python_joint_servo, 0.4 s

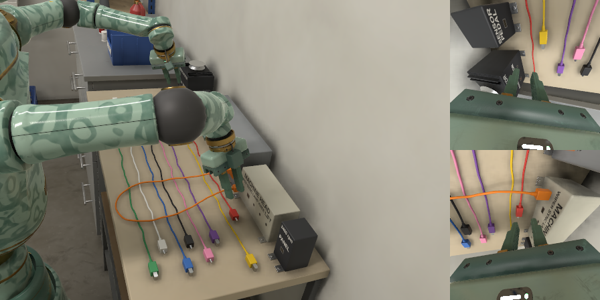R joints 111 15 -122 84 -121 85 -65, 583 -140 77, 28 -27 -92, 91 38 16, 26. L joints 91 62 -87 90 -143 91 -105, 580 445 107, 33 25 -91, -90 37 -23, 25. Torso joints 308. Base. Camera 211 -843 705, 36 76 -54, 93 -35 12
right.servo_j([1.942, 0.266, -2.133, 1.468, -2.104, 1.479, -1.143])
right.gripper.move(0.026)
left.servo_j([1.595, 1.080, -1.527, 1.568, -2.494, 1.592, -1.839])
left.gripper.move(0.025)
torso.move(0.308)
base.move(0.000, 0.000, 0.000)

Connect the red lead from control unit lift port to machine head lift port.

right.servo_j([1.894, 0.245, -2.121, 1.385, -2.095, 1.539, -0.946])
left.servo_j([1.514, 1.092, -1.488, 1.339, -2.466, 1.493, -1.723])
